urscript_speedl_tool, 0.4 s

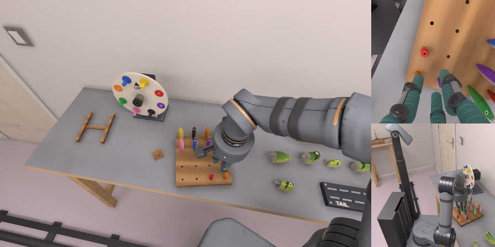R 122 568 265, 1 100 9, -88 -3 48, 29. Base. Camera 668, 0 79 61, 100 0 0

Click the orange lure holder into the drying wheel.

speedl(in_tool([0.014, -0.061, 0.042, 0.06, 0.15, 0.00]), a=5)
rq_move(198)
set_base([0.000, 0.000, 0.000])
